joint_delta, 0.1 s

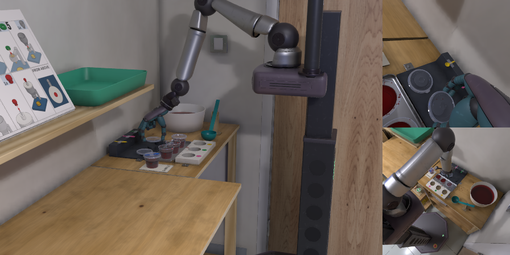R joints 13 70 16 99 -17 -19 -18, 566 68 51, 0 0 -100, 91 42 0, 61, tips 15 8 125, 23 85 126, 6 83 125, -10 41 59, -21 40 53. Torso joints 856. Base. Camera -175 1931 644, 29 -92 -26, -96 -30 0

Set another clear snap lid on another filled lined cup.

R494462494585539449482486t501507500i500497500m500496499r500501499l500501499 T499 B500500500
